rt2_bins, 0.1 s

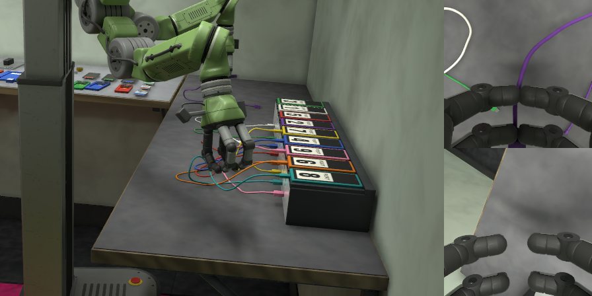R 319 -604 129, 20 -35 -91, -30 86 -40, 15, tips 18 -16 130, 18 16 131, -18 16 131, -18 -15 130. L 415 318 127, 3 2 -100, 4 100 2, 0, tips 18 7 131, 18 -6 131, -18 -7 131, -18 7 131. Base. Camera 144 -1638 523, 14 94 -31, 99 -12 8

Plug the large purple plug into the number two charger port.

0 128 128 128 128 128 128 223 128 128 128 128 128 128 128 128 128 128 128 128 131 110 124 127 130 125 255 128 128 128 128 128 128 128 128 128 128 128 128 128 128 128
